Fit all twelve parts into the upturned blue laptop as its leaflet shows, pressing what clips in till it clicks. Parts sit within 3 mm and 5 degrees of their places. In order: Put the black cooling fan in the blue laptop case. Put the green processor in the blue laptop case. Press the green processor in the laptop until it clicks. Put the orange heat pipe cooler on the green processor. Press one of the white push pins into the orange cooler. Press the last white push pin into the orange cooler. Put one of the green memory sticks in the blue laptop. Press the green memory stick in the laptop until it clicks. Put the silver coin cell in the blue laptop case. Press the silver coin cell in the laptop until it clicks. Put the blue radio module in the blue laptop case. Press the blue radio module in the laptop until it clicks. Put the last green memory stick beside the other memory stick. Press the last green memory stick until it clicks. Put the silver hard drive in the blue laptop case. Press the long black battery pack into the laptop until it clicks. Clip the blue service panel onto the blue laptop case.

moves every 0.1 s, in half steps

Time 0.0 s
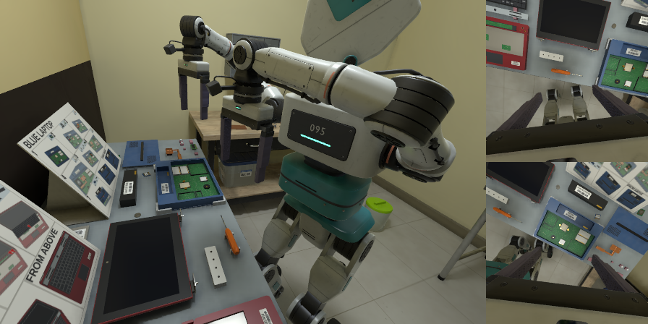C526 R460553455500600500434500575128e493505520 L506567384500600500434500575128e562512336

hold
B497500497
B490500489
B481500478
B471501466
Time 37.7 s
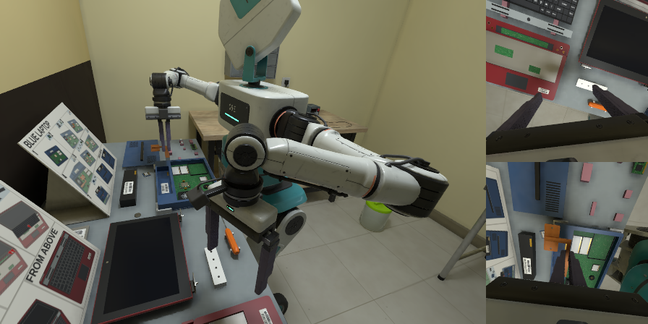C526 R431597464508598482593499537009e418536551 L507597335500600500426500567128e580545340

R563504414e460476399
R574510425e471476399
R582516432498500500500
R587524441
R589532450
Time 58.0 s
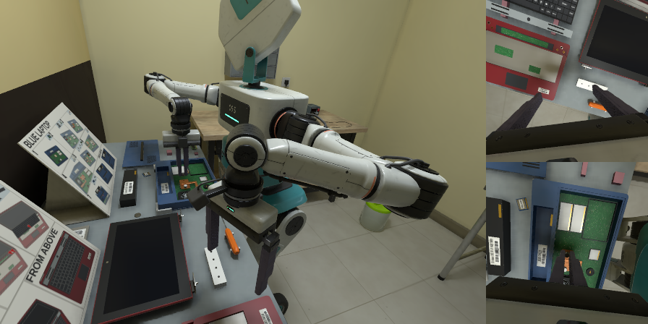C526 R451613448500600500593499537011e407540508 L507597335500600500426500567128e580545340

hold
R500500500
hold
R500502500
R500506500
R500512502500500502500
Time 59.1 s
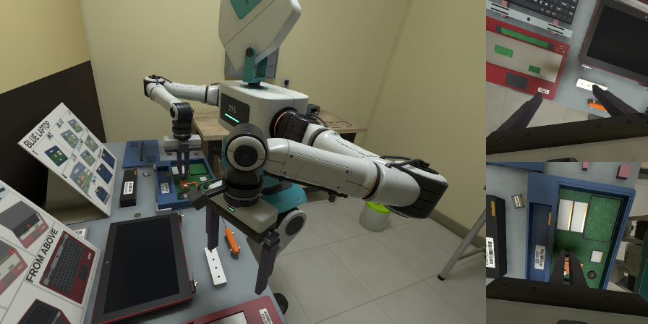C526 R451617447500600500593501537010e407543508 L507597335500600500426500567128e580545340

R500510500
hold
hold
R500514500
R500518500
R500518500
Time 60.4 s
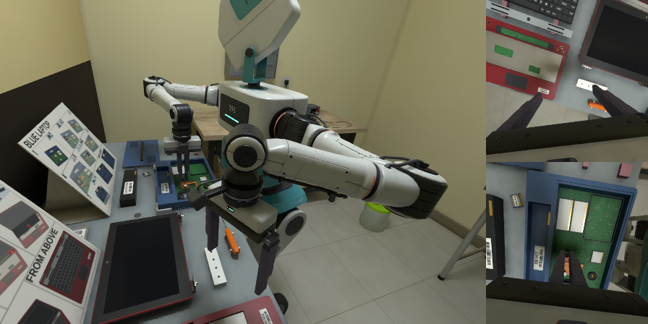C526 R452618448500600500593500537010e407543508 L507597335500600500426500567128e580545340

hold
hold
R500494500500500500510
R500494500500500500508
hold
hold
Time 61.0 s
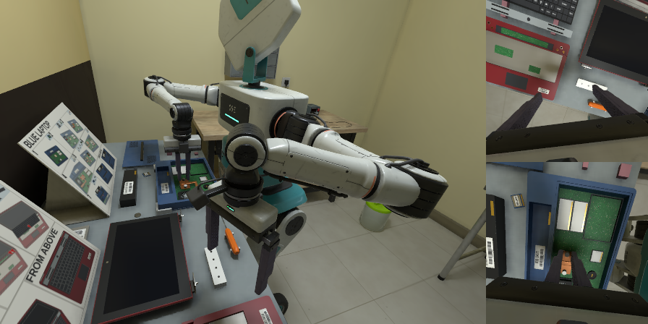C526 R452617447500600500593500537020e407543508 L507597335500600500426500567128e580545340

R500500502
R500492502
R497482504502502500527
R482476517502508500500
R463474532500514500500e499482559
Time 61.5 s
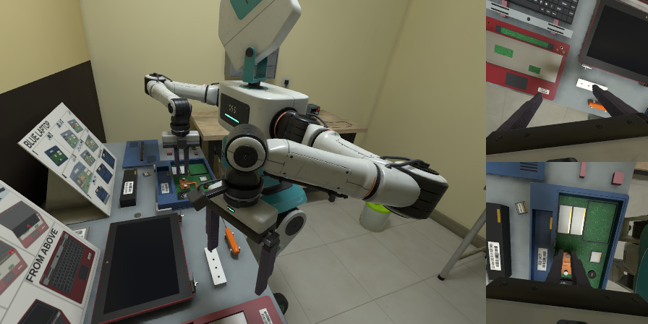C526 R449613450500600500594500533020e407541511 L507598335500600500426500567128e580545340

R443482550500522500500e504486586
R427492561500528500500
R420498564500530500500
R419498562500530500500
R419498560502530500500
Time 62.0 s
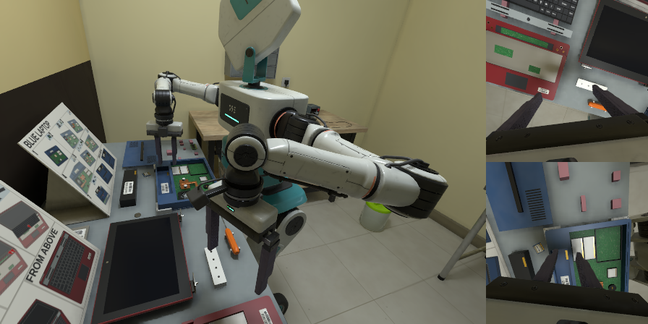C526 R428611467501600499600499506045e412541539 L507597335500600500426500567128e580545340

R417498559502530500500
R416500557502530502500e529502561
R414500555502528502500e527502552
R413500552502528502500e524504543
R411502550500528500500e520504532
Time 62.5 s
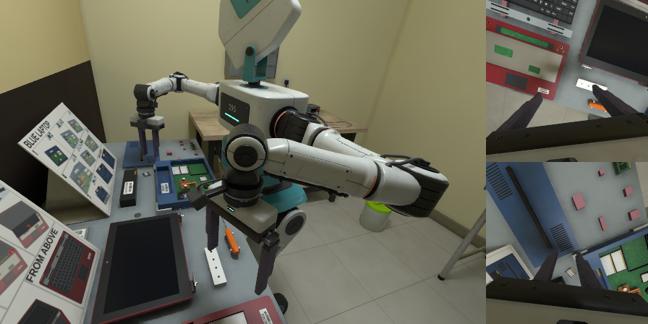C526 R404611483500600500598500478045e420543556 L507598335500600500426500567128e580545340

R409500548500528500500
R409500548502528502500
R410502546502528502500
R408502543500526502500
R407502541497526504500
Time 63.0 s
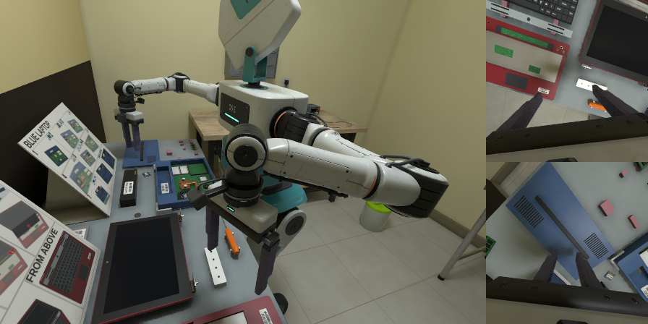C526 R379611496501600499588499453045e422544559 L507597335500600500426500567128e580545340

R405502539493526507500
R403502536490526510500
R402502534488526512500
R401502530485526513500e494498491
R399502527487526516500
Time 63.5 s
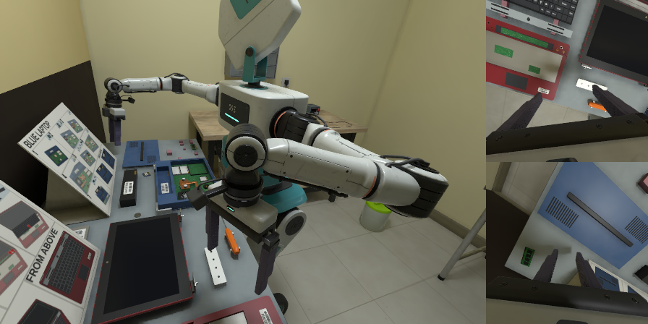C526 R352612507491599489573499432045e421544557 L507597335500600500426500567128e580545340

R397504527489524516500
R397506527489524514500
R402506524489524514500
R412508522491522515500
R430508515493516513500
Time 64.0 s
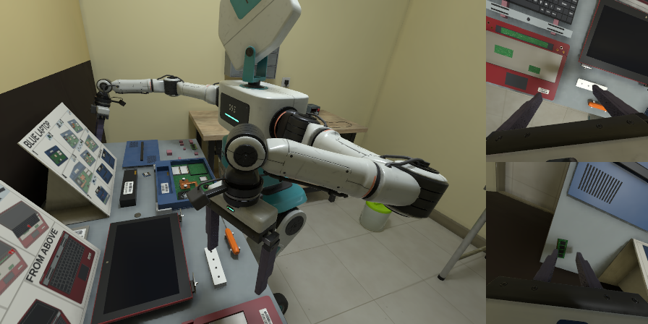C526 R326614515476596483557499418045e415546548 L507597335500600500426500567128e580545340

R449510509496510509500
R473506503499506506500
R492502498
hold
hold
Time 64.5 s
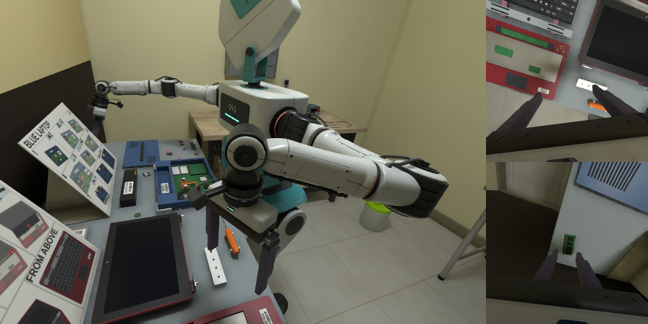C526 R322615516473595483554500416045e413548544 L507597335500600500426500567128e580545340

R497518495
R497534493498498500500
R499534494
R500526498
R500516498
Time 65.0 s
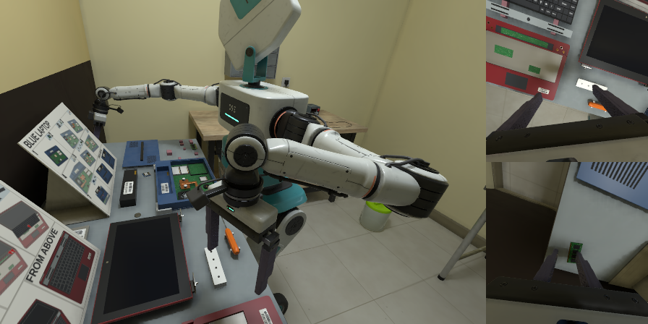C526 R321622515473595482554499416045e413551542 L507597335500600500426500567128e580545340

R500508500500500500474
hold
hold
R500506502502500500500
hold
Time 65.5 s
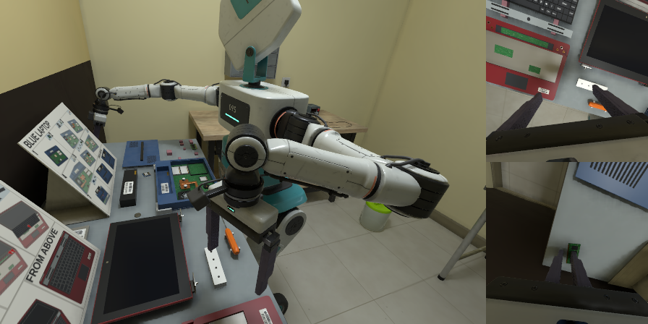C526 R321622514473594482554499416020e413551542 L507598335500600500426500567128e580545340

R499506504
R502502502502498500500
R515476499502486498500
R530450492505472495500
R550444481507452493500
